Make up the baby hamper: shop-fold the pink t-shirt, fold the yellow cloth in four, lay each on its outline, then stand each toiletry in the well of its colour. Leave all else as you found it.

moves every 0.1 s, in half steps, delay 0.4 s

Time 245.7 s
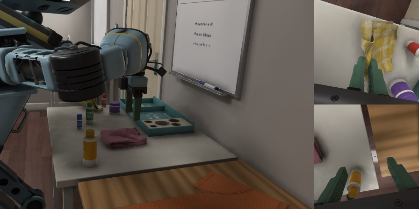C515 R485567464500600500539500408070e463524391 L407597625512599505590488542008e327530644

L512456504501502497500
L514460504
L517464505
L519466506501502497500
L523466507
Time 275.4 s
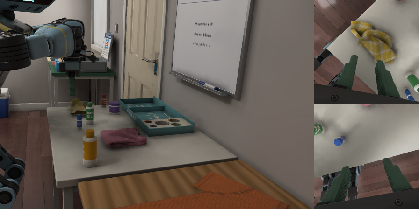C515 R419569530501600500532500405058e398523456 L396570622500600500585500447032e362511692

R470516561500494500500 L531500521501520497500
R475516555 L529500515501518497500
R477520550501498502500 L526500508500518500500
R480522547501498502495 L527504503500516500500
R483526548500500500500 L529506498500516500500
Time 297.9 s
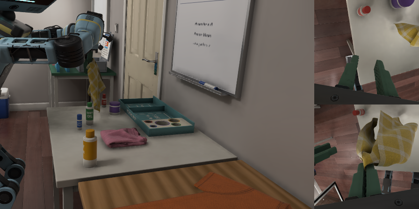C515 R418547605483590540534543417003e422526512 L405570646510596474508473404029e340524710

R480526490492500496500 L495504491506490504500
R478526491492500496500 L495504491506490504500
R475526490493500498500 L495504491505490502500
R473526490493500498500 L495504491505490502500
R473526488495500498500 L494504489504490505500
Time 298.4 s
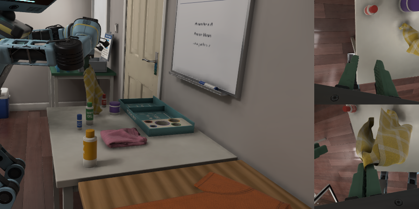C515 R414555603485593535535538414003e422528511 L405571644508598481519480404029e344522708

R473526488495500498500 L494502489504490505500
R473526488493500498500 L496502489506490504500
R473526488493500498500e500498500 L496504489506490504500
R475526490493500498500 L497504491506490504500
R475524490493500498500 L497504491506492504500
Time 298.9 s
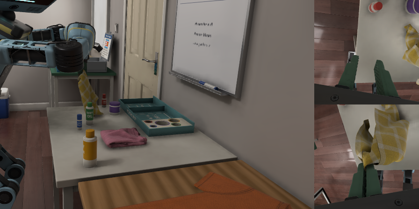C515 R407562601488595530536532412003e422530511 L403572642506599486529485406029e347521706

R473528488495498498500 L499502490
R473530488495498498500 L500502489503498501500
R473532488495500498500 L500504487503500501500
R470532487495500498500 L500506487503500503500
R468534486495500498500 L502506487
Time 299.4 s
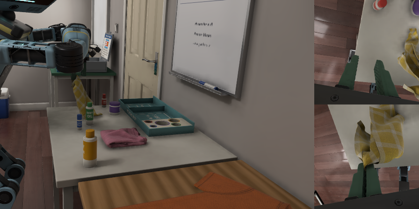C515 R400569598490597524536526411003e422531511 L402573639503600492537491408029e351520703

R466534487496500499500 L501504485503500501500e514488487
R468532488496500499500 L502504487504500501500e514488487
R470532487495500498500 L502504487
R471532489 L500504487503500501500
R473528490496500499500 L500502489503500501500
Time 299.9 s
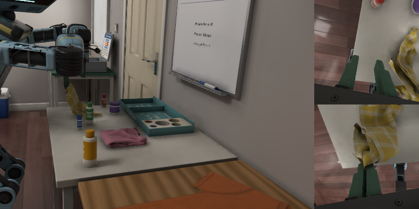C515 R392578594492598520537521410003e422535511 L402574636501600494538494408029e354520701

R477522489495500498500 L501502491503500501500
R482520491495500498500 L501504491503500501500
R487514494496500499500 L500502494503500501500
R492508496496500499500 L501502497503500501500
R497504497 L502500499503500501500
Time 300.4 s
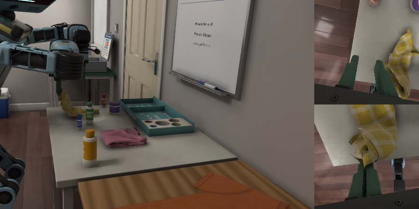C515 R385586591493598516537517409003e422539513 L403574632501600497538497407029e358518698

L500500500
hold
R500500500
hold
hold
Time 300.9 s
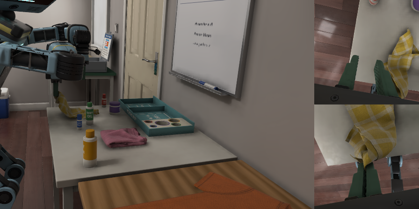C515 R382589590494599513538514408003e422540515 L403575631500600500538500407029e360518696

hold
hold
hold
R500500500499500498500
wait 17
L504502499500486500500
L509504497500470500500
L517508494500464500500
L525510491500464500500
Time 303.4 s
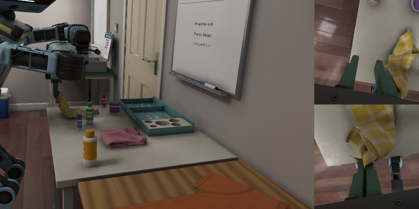C515 R382589590495599513538514408003e422540515 L403575631500600500538500407029e360518696

L530514489500466500500
L533516486500466500500
L537516485500464500500
L536518483499464498500
L536520481499466498500
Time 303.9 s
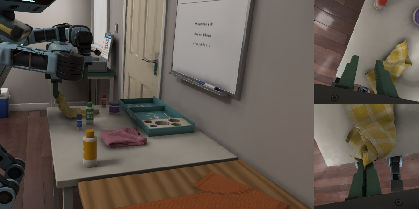C515 R382589590495599513538514408003e422540515 L406576630500600500559500419029e362518694

L531520481500466500500
L528520482500466500500e521502474
L523520481500466500500
L520520478499466498500
L517524475499468498500
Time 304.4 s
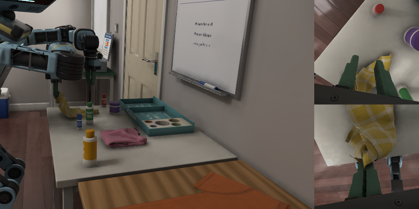C515 R382589590495599513538514408003e422540515 L416581626500600500582500442029e368521687

L516528473499468498500
L515530469499470498500
L515532469501470497500
L515532469501470497500
L514532472499468498500
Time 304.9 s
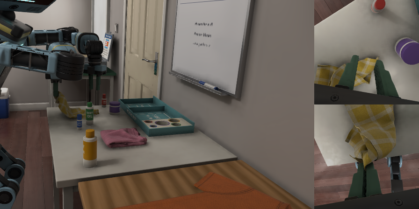C515 R382589590495599513538514408003e422540516 L422587620501600500596499471029e373523680

L515530476499468498500
L512528479499470498500
L510524480499470498500
L508516487499470498500
L505510490499472498500
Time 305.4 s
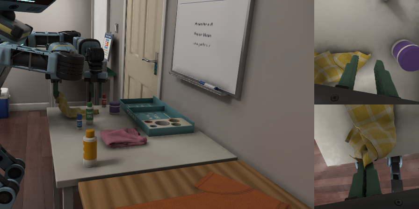C515 R382589590495599513538514408003e422540516 L426595612502600501600498499029e378528673

L501504496500482500500
hold
hold
hold
hold
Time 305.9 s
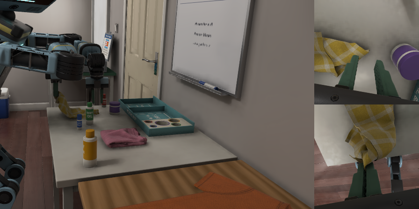C515 R382589590495599513538514408003e422540515 L428601608503600501596496527029e380531668

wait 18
L500506500500498500500
L500512500499496503500
L500520500
L501526502499498503500
L498530501497498503500
L498532501497498503500
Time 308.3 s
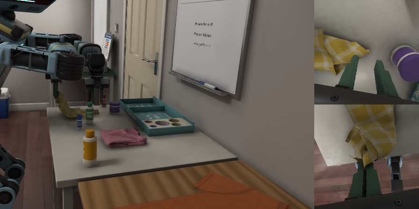C515 R382589590495599513538514408003e422540515 L428601607503600501595497530029e380531667

L499532503499496504500
L501530502
L500522500499498503500
L500514500497498503500
hold
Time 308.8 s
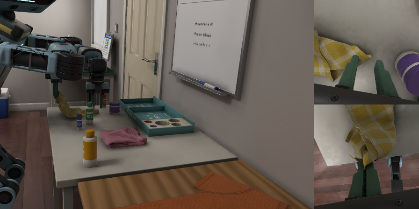C515 R382589590495599513538514408003e422540515 L428608608500600500595500532029e380536667

hold
hold
hold
hold
hold
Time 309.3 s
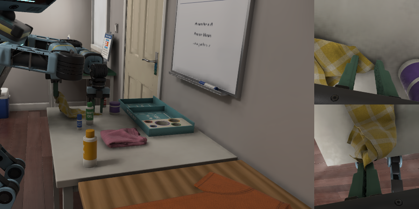C515 R382589590495599513538514408003e422540515 L427613608497600499594503534029e380539666

L500502500
L500504500
L498506501
L500506500
L500506500
L500506500
L500506500
L500506500
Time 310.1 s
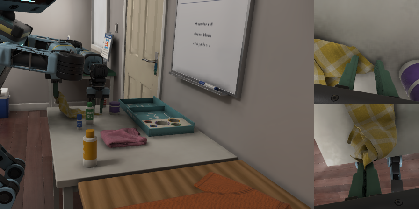C515 R382589590495599513538514408003e422540515 L427614608497600498594503534029e380539666

L500506500
hold
hold
hold
hold
hold
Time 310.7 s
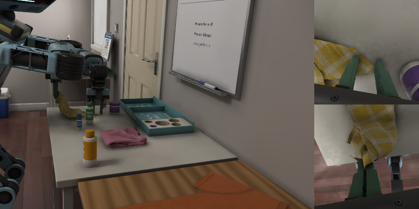C515 R382589590495599513538514408003e422540515 L427615608497600498594503534029e380540666

L498506501500500500497
L497506499
L495506498501500502495
L493504498
L493506498501500502497
L493506498
L493504498501500502495
L493506498
L493506498500500500497
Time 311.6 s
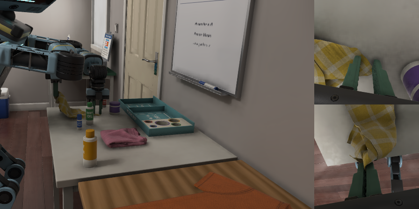C515 R382589590495599513538514408003e422540515 L427615608498600499594503534021e380540666

hold
L493506498501500502497
hold
L493506498501500502497
L493504498
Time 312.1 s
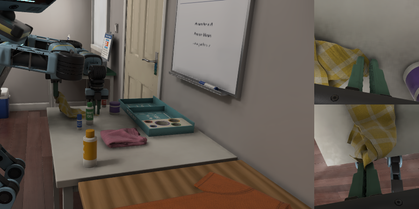C515 R382589590495599513538514408003e422540515 L426615607498600499594503535011e380540666

hold
L496506499
hold
hold
hold
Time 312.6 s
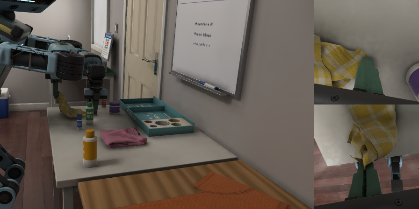C515 R382589590495599513538514408003e422540515 L425615607497600499594503535000e380540666

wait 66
L500494500
L497488499
L499480498498500501500
L499474498498500501511
L502474499500504500500
L502478499502508499518
L501480497501508497500
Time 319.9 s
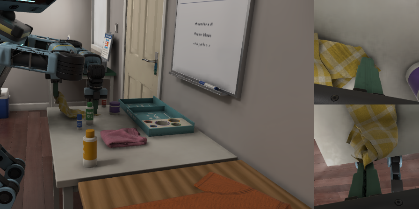C515 R382589590495599513538514408003e422540515 L424614606497600499594503535000e380539666

L501482496499508498511
L501484497499510498500
L503486497501510497511
L503488497501510497500
L501492497501508497500
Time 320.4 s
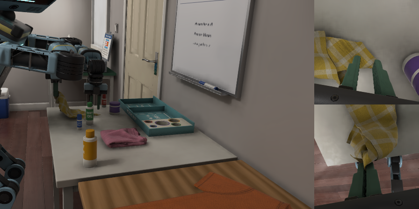C515 R382589590495599513538514408003e422540515 L425608606498600499595502531023e380536667

hold
L501500502500502500500
hold
hold
L499504498500496500497
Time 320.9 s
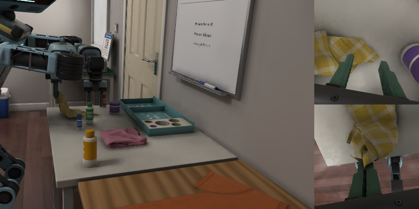C515 R382589590495599513538514408003e422540515 L425604605500600500597500522045e380534667

L501508497500492500494
L502514499501490502500
L504518499501490502497
L503522497500490500500
L503524497498490501496
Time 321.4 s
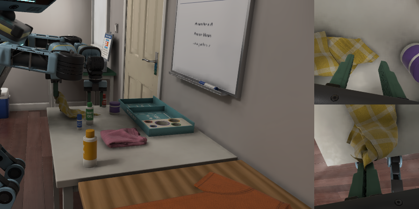C515 R382589590495599513538514408003e422540515 L425605605500600500597500522042e380534667

L504524499498490501500
L504520499500492500497
L502514499500492500500
L502510499501492502500
L502506499501494502500
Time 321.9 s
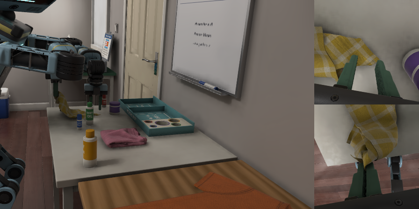C515 R382589590495599513538514408003e422540515 L426610605499600499595501531032e381537665

L499502498
hold
hold
hold
hold
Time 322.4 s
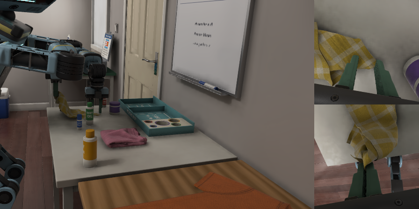C515 R382589590495599513538514408003e422540515 L427613604498600500592502538029e381539664

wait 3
L500504500
L500506500
L500508500
L500508500
L500508500
L500506500
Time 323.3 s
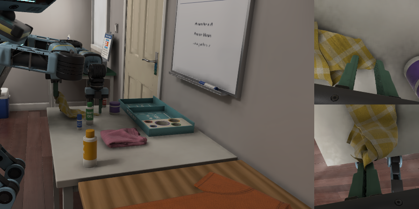C515 R382589590495599513538514408003e422540515 L427613604498600500592502538029e381539664

L500506500
L500508500
hold
hold
hold
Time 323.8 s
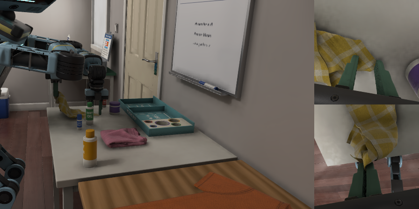C515 R382589590495599513538514408003e422540515 L427615604498600499592502538029e381541664

hold
L500506500
L500506500500500500495
L497506499
L496506499500500500492
L496506499
L496506499502500499497
L494506500
L496506499500500500496
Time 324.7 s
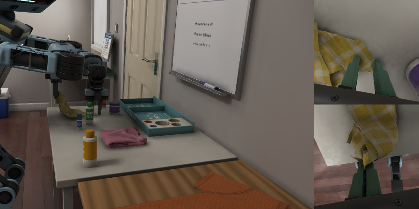C515 R382589590495599513538514408003e422540515 L426615604498600499592502538024e381541664

L493508498
L493506498500500500497
hold
L496508499501500502497
L493508498
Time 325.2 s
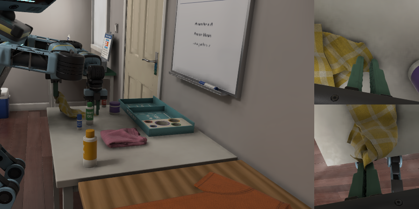C515 R382589590495599513538514408003e422540515 L425615604498600499592502538012e381541664

hold
L496506499
hold
hold
hold
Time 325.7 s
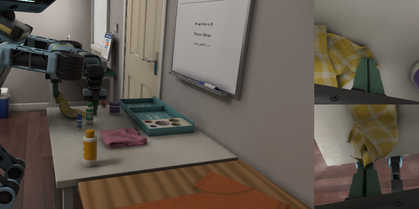C515 R382589590495599513538514408003e422540515 L424615603498600499592502538001e381541664

hold
hold
L498508501
hold
hold
hold
hold
hold
L497506499
hold
hold
hold
L498508501
hold
hold
L498506501
hold
hold
hold
L498508501
hold
hold
hold
hold
hold
L498506501
hold
hold
hold
L498508501
hold
hold
hold
hold
hold
L498506501
hold
hold
hold
L498508501
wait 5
L498506501
hold
hold
hold
L498508501
hold
hold
hold
L498492501502506499500
L498482501503510497500
L500474500503512497500
L500470500501514497507
L500476500502522499500
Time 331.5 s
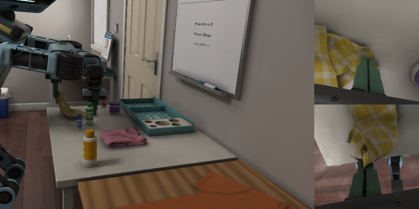C515 R382589590495599513538514408003e422540515 L424615603498600499592502538001e381541664

L501486502502530499505
L500492500500536500500
L500494500500536500505
L500494500500536500500
L500494500500536500505
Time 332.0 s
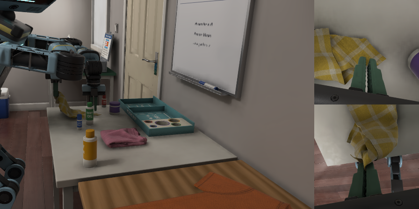C515 R382589590495599513538514408003e422540515 L424609603500600500596500528005e381537665

L501494502500536500500
L501494502500536500505
L503494501500536500500
L502494499500536500505
L500496500500536500500
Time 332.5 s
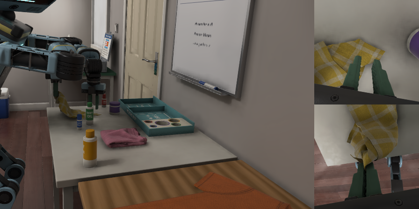C515 R382589590495599513538514408003e422540515 L424607603501600501600499492020e381536666

L500496500500536500505
L501496502500536500500
L503496501500536500505
L503498501500534500500
L500498500500534500505
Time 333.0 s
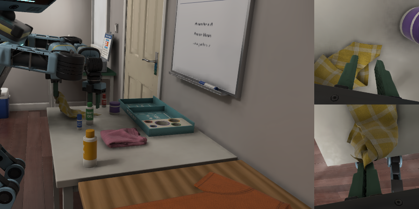C515 R382589590495599513538514408003e422540515 L424606604501600500593500463030e381535666

L500498500500536500500
L500498500502536499505
L501498502502536499500
L500498500500536500505
L500500500500536500500
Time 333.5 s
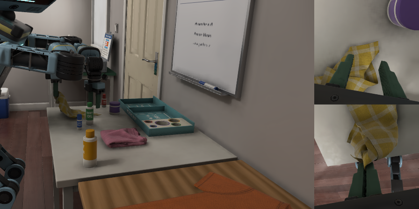C515 R382589590495599513538514408003e422540515 L425605604500600500573500432045e381534666

L500500500500534500500e500492500
L500500500500520500500
hold
hold
L500502500500500500500
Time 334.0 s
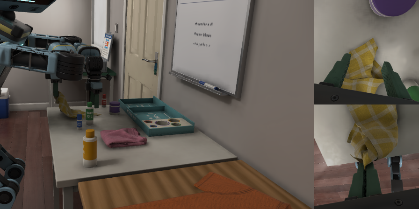C515 R382589590495599513538514408003e422540515 L425604604501600500549500413055e381534666

hold
hold
L500506500
L503512501
L505520502
L507526502
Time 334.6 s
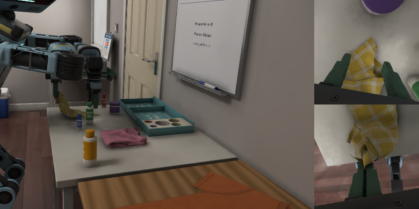C515 R382589590495599513538514408003e422540515 L425604604501600500538500407055e381533666

L507530502
L507528502
L505522502
L503516501501500502500
hold
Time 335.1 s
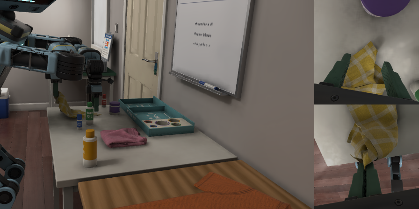C515 R382589590495599513538514408003e422540515 L426608604501600500538500407055e381535665

L500502500
hold
hold
L500502500
hold
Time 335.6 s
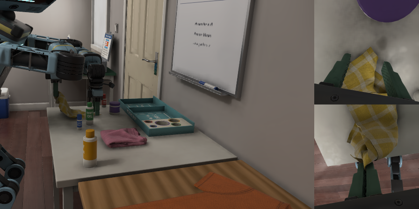C515 R382589590495599513538514408003e422540515 L427614605500600500538500407055e381538664

L500504500
L500504500
L500506500
hold
L500504500
L500504500
L500504500
